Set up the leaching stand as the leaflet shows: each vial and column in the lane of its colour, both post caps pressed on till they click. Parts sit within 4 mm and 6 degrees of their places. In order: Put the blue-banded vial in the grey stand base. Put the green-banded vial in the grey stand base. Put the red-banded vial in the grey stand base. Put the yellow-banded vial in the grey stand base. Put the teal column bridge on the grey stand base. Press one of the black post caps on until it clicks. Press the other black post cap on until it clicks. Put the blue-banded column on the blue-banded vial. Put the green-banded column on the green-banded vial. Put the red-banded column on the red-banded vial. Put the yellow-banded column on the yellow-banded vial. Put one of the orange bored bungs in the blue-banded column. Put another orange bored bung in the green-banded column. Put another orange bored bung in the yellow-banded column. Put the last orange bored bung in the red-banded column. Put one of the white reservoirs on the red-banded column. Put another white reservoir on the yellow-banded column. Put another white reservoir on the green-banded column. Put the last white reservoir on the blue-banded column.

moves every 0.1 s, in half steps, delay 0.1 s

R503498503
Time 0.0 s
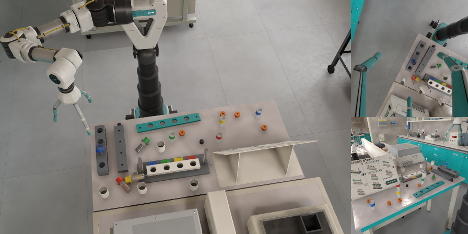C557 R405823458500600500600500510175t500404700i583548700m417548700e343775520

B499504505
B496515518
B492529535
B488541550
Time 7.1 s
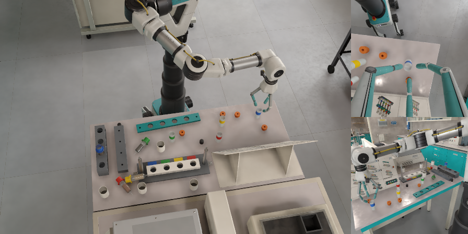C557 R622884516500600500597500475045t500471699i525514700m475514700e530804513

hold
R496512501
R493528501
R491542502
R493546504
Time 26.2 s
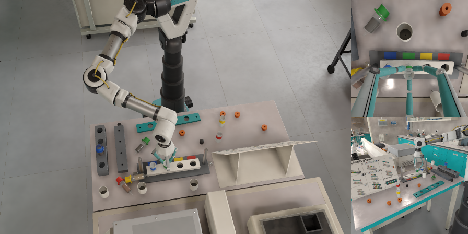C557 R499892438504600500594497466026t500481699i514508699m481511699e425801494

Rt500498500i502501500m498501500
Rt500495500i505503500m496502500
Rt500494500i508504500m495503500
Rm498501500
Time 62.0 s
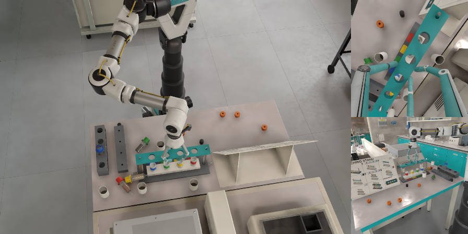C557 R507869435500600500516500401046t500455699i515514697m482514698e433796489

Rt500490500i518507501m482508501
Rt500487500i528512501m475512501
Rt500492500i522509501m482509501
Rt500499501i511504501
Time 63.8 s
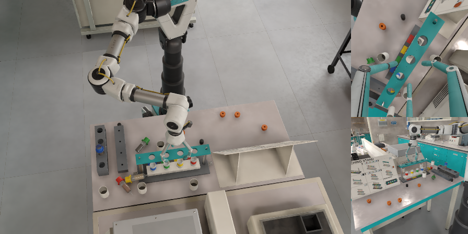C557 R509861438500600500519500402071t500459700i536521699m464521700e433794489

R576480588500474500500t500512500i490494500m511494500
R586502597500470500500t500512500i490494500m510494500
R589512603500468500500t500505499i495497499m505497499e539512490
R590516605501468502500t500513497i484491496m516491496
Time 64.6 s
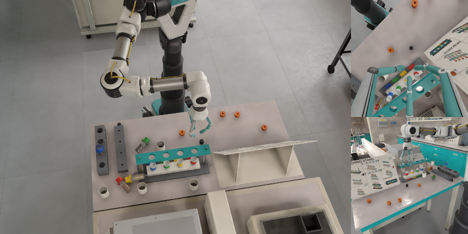C557 R537866468500600500550500414026t500480698i517510698m484509698e447799486

R551598559502482499500t500495502
R534616539e525554513
R518620524500494500500
R508610512
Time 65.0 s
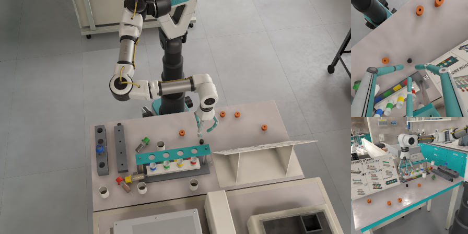C557 R543884476499600501557501418037t500474700i522512699m478512699e453808488

R502590506
R501558504
hold
R501510504
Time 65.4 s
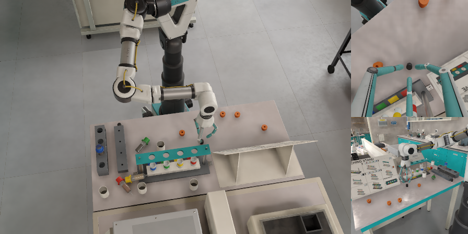C557 R544896476499600501558501418037t500474700i522512699m478512699e454814490

R500502503499500498500
hold
R501498502
hold
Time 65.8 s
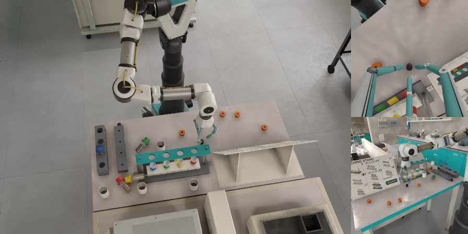C557 R544896476500600500558500418037t500474700i522512699m478512699e453814490

hold
R500516503
R498534501
R498548501
R500546500
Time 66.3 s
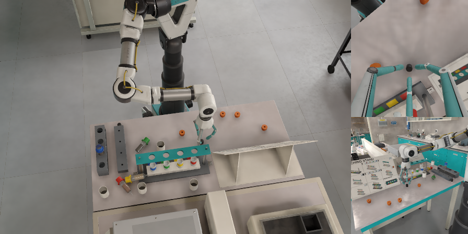C557 R543901476500600500558500418037t500474700i522512699m478512699e454816491

R501532502
hold
hold
Rt500503500i498499500m502499500
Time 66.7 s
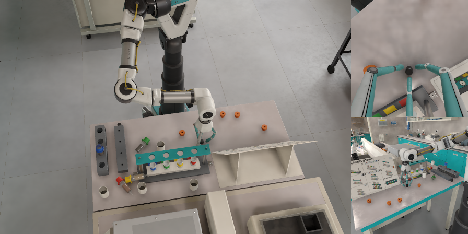C557 R543905476500600500558500418037t500474700i522512699m478512699e454818492

Rt500505500i496498500m504498500
Rt500505500
Rt500505500i496498500m504498500
Rt500505500i496498500m504498500
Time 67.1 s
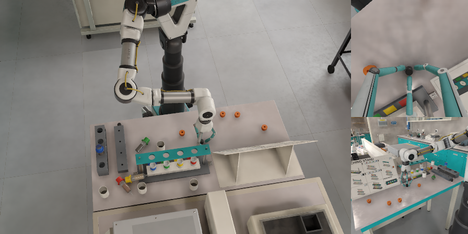C557 R543905476500600500558500418027t500480700i517510699m482510699e454818492

Rt500505500i496498500m504498500
Rt500505500i496498500m504498500
Rt500505500i496498500m504498500
Rt500504499i497497499m504498499
Rt500511496i487492495m513492495
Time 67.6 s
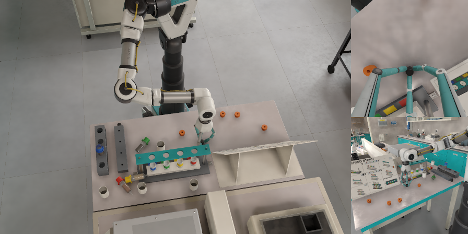C557 R543905476500600500558500418019t500486700i514509700m486509700e454818492

Rt500518493i478486490m523486490
Rt500520492i474485488m526484488
hold
Rt500518493
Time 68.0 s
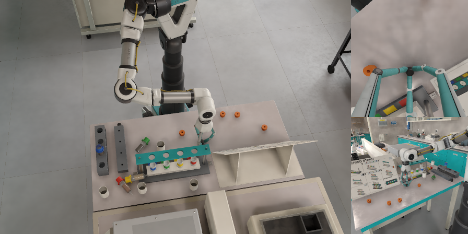C557 R543905476500600500558500418015t500488699i513508699m487508699e454818492

hold
hold
R500474503
R500448503e492472488
R501410502
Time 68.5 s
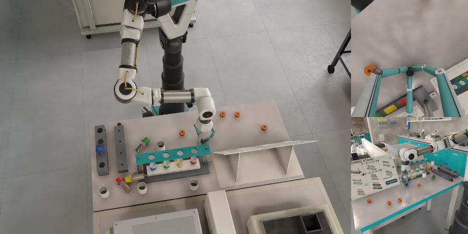C557 R543902476500600500558500418015t500488699i512508699m487508699e454816491

R501386502
R503368495500496500500
R501362486500490500500
R502366469500480500500i475487489m526485488
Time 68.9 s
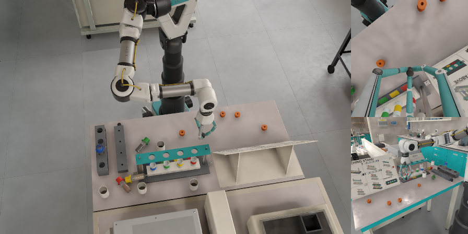C557 R544882474501600500559499419015t500488699i512508699m487508699e452808488

R502372451500468500500
R503388426502456499500e510432481
R503404405502444499500e517434483
R503420390502436499500
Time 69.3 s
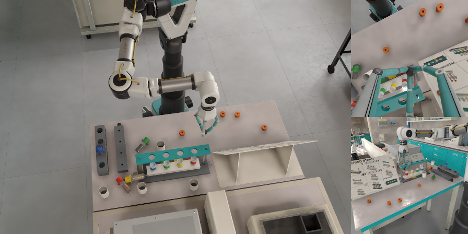C557 R544863463501600500576499435015t500488698i512508699m487508699e454797484

R504436385500434497500
R503472408499446498500
R502508438499462498500
R501522467497478500500
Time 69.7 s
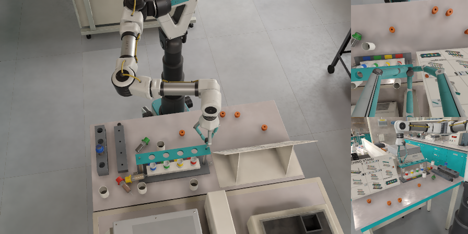C557 R544857447502600502592498462015t500488698i512508699m487508699e459792483

Rt500516494m527485487
hold
R501500502
hold
